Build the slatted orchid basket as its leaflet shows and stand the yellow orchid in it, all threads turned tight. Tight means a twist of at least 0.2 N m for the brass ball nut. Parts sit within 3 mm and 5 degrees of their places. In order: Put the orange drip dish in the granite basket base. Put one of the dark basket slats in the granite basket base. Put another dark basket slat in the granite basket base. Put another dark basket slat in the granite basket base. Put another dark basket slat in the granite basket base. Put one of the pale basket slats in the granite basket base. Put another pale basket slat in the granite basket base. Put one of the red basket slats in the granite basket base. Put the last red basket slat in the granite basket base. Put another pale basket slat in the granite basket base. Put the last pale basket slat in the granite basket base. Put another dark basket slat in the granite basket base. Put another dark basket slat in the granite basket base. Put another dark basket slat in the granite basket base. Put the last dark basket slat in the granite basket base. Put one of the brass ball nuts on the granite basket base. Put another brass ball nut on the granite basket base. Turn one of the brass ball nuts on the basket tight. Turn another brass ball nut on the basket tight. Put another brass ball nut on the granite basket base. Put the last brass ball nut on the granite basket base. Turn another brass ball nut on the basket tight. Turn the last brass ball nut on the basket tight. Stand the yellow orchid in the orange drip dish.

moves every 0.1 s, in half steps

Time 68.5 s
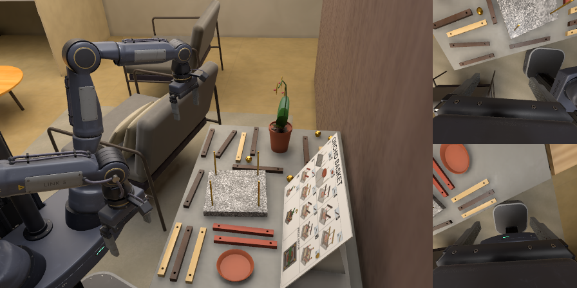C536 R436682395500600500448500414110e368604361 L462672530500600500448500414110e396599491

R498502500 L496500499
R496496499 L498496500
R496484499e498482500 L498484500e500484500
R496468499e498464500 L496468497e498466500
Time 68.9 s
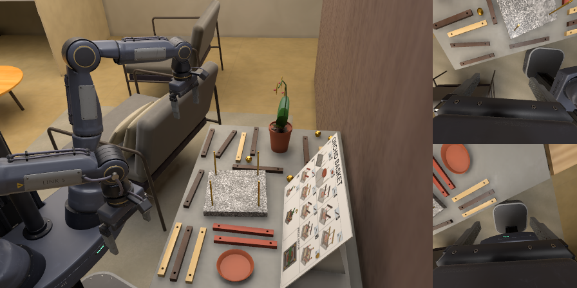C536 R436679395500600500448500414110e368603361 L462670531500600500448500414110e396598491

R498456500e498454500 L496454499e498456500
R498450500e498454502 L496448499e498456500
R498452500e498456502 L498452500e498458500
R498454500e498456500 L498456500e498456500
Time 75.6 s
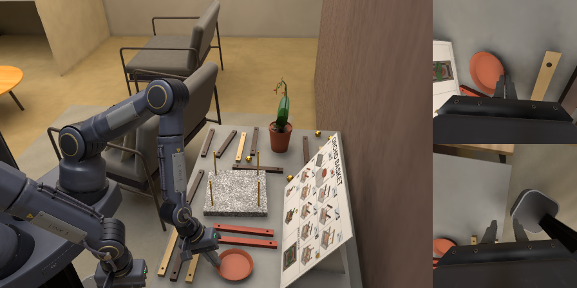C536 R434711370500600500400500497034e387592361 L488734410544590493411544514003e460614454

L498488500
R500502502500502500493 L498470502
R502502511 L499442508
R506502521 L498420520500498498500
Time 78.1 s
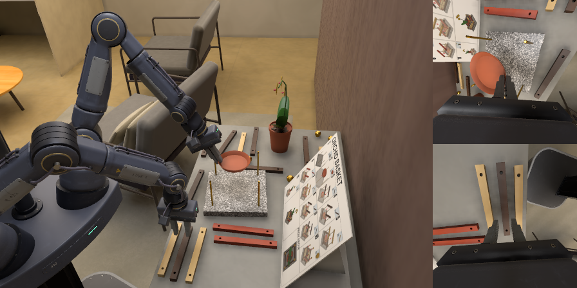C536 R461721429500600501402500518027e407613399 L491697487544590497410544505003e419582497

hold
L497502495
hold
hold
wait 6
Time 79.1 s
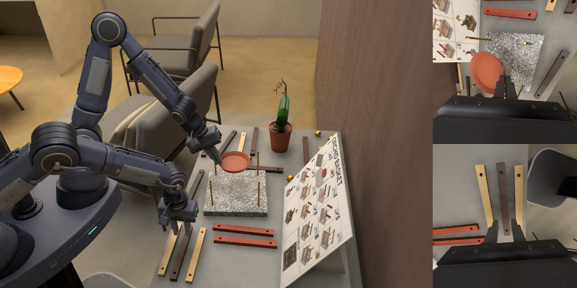C536 R461721429500600501402500518027e407613399 L491697486544590497410544505003e419582497

R496514499 L498510498500500498500
R496528499 L498520498
R496536499 L499530496
R498538500500500500500 L498534498
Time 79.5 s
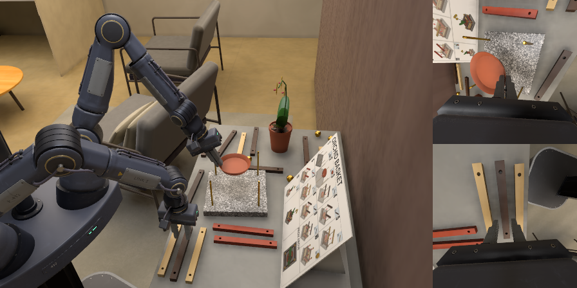C536 R461725429500600501402500518027e408616400 L491701486544590497411545505003e422584495

R496540499 L497536495
R498538500498500500500 L497538495
R498530500 L497546495e558512417
R498524500 L496552497500498498500e568522409
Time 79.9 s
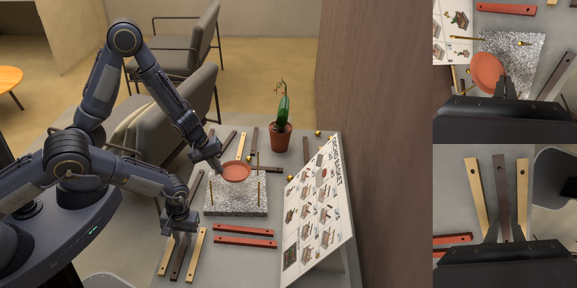C536 R460733429500600500402500518027e410621402 L491709485545589497411545505003e433586485

R498518500500500500473 L498554500502498498500e565532425
R498512500 L497558506e563544445
R496508501 L497562504
L498550502
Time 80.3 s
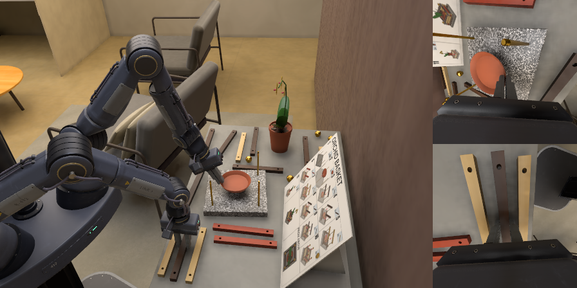C536 R460735429500600499402500518019e411622402 L491722486545589498411545505003e447595471

L498534500
L496516499
L496506499
hold
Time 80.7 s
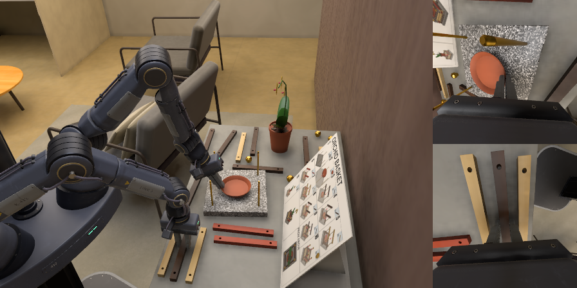C536 R460735429500600499402500518019e411622402 L491726486545589498411545505003e452600468

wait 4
L498498500
hold
hold
hold
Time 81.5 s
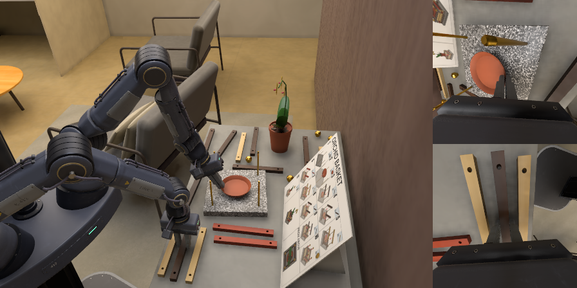C536 R460735429500600499402500518019e411622402 L491726486545589498411545505003e451599468

R496494499 L496504499498502500500
R496480499 L496508501
R499454496 L496506501
R501430492500498500500 L496504497500502500512
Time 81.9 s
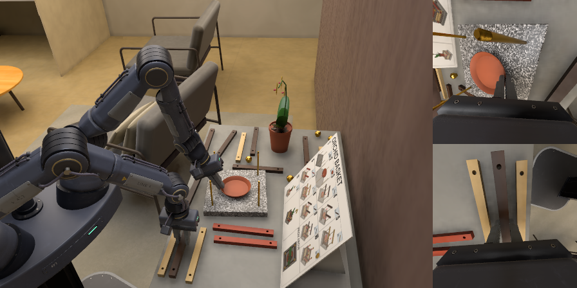C536 R460728428500600500402500518019e410619401 L491727486545589497411545505003e452600469

R505410483500494500500 L496504497
R507398475502492500500
R508392467502494500500e472444456
R508394469500494500500e473452460
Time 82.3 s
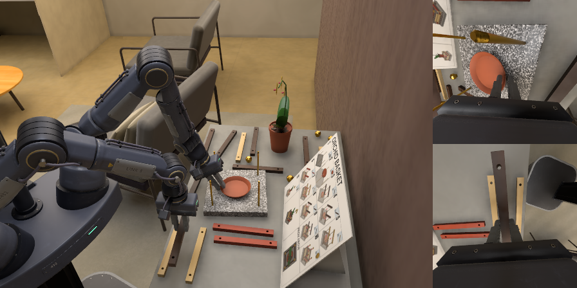C536 R462706423500600501401500513019e404607394 L491727486545589497411545506015e452601469

R507408471500494500500
R506422477500494500500
R500458488 Le491492525
R499486496 Le485488546
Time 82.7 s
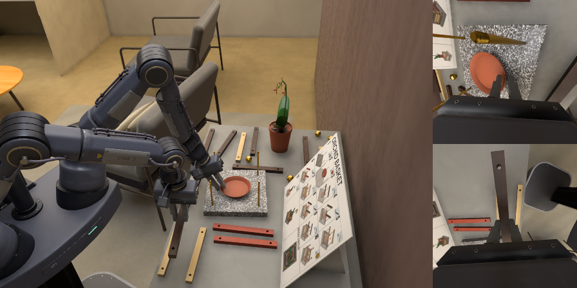C536 R464693419500600501400500509019e400600389 L491727486545589497411545506015e452600471

Le484488554
Le485490550
Le485492546
Le486494540
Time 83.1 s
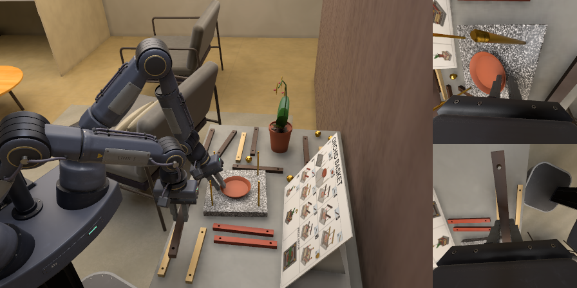C536 R464693419500600501400500509019e399600389 L491727486545589497411545506015e449599481

R498492498 L492492499
R499482494500498500500 L488480500
R499486494 L488470500
L492462501500500502500
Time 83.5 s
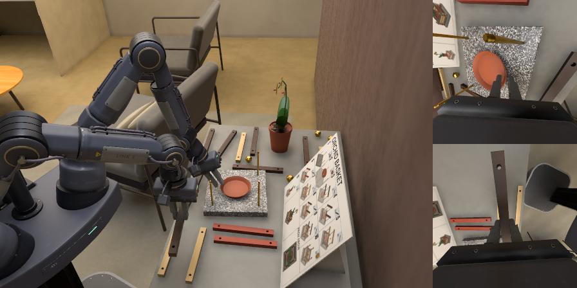C536 R464690418500600501400500509019e399600389 L489722486545589497411545506015e445596484

L506458503500502510500
L519454510503506519520
L535454519503508525500e453494577
R496500499 L546456525505510529500e481510559
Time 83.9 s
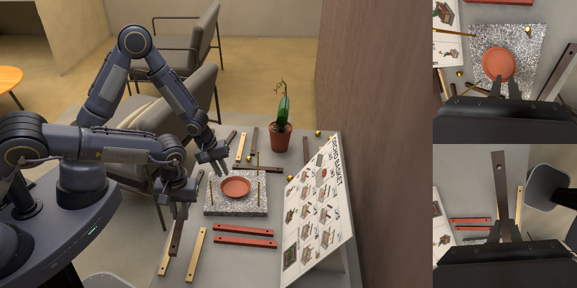C536 R464691418500600501400500509019e399600389 L495713489531595497406531511015e435592496

L547474523502512533500
L541496530505512529500
L531510530504508523500
L516516523502504513500
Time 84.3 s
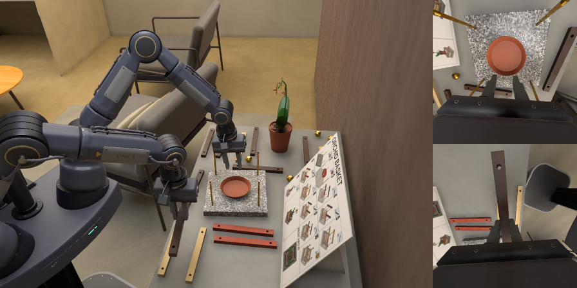C536 R464691418500600501400500509019e399599389 L503712495512599498402512518035e440598502

L506512513
L501506506
hold
R498500500
hold
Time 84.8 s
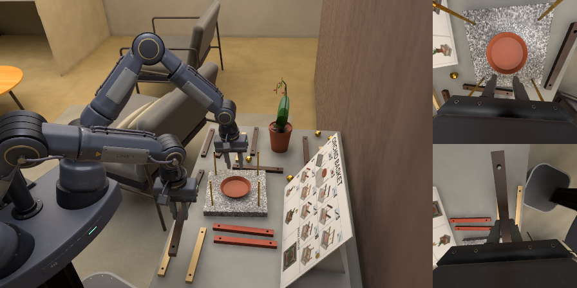C536 R464690418500600501400500509019e399599389 L504713497511599498402511519035e442600503

B499503500
B498511501
B496523501
B493534501
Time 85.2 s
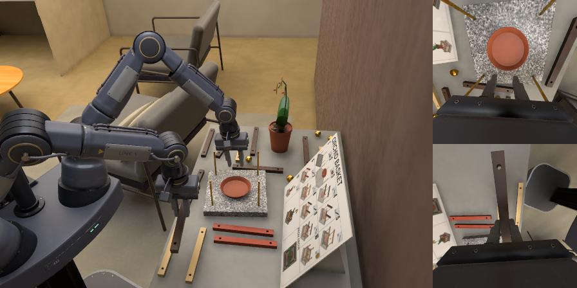C536 R466690422500600501400500508019e401600393 L505713501511599498402511518035e443600508

B491543502
B489551503
B488558503
B488562503
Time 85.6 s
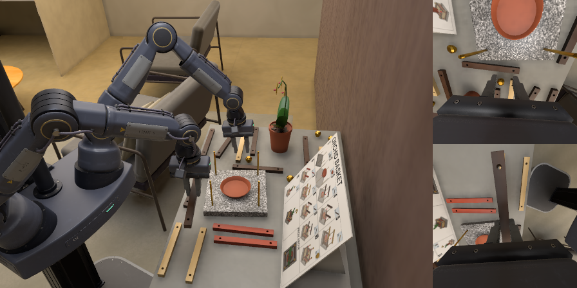C536 R472690441500600501400500508019e408600414 L511713519511599498402511518035e450600529

B487564503
B487563503
B487562503
B488558503
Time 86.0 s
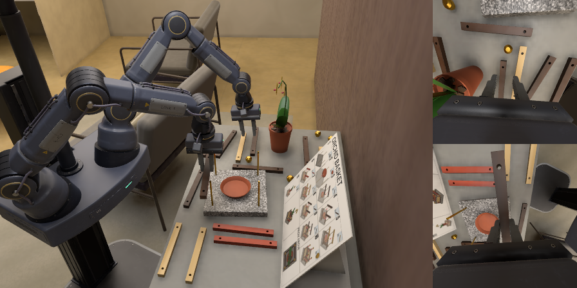C536 R482690471500600500400500507019e417599441 L521713551511599498402511517035e458600556

L496500497 B490551502
B492542502
B493533502
B495523501
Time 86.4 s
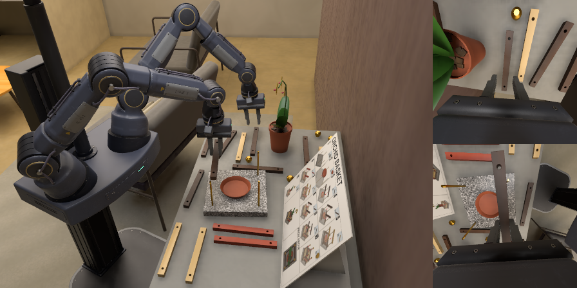C536 R488690490500600500400500506019e424599459 L526713569511599498402511516035e463600574

B498512500
hold
hold
hold
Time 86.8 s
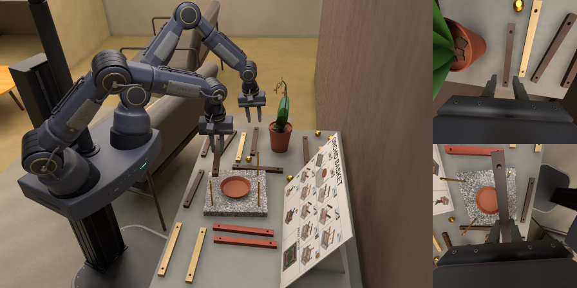C536 R489690492500600501400500506019e425599462 L527713572511599498402511516035e465600577

hold
hold
hold
hold
